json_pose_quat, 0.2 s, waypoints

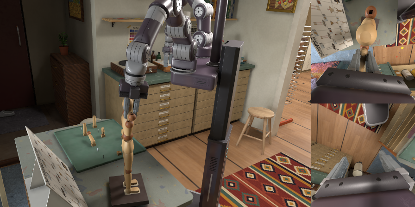R 305 -276 359, 0 0 -100, 0 100 0, 94. L 101 672 404, 11 4 -99, -82 -56 -11, 21. Base. Camera -294 1412 799, 35 -86 -39, -92 -39 4
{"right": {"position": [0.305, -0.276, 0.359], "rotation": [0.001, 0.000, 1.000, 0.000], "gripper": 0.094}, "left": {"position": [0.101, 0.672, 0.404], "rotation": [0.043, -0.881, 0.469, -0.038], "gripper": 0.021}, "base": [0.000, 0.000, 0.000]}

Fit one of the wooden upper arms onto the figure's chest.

{"left": {"position": [0.102, 0.672, 0.398], "gripper": 0.010}}
